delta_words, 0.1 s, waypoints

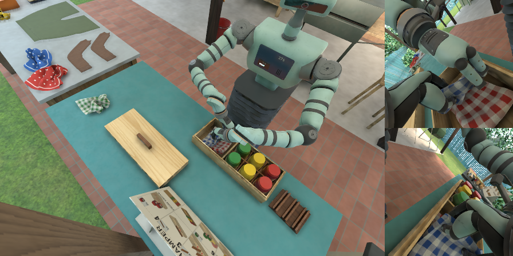R 232 793 515, 0 100 0, 72 0 -69, 1, tips 13 36 102, 18 48 104, 3 49 104. L 184 794 463, 0 100 1, 72 0 -69, 1, tips 13 -35 102, 17 -48 104, 4 -49 104. Base. Camera 1646, 6 83 55, 100 -7 0

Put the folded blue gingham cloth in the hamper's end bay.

R right 11 down 24 near 10 tipaway 0 close 1t501506498i500495498m500499500 L right 11 down 24 near 11 tipaway 0 close 1t500496499i500503499m500501499 B500500500
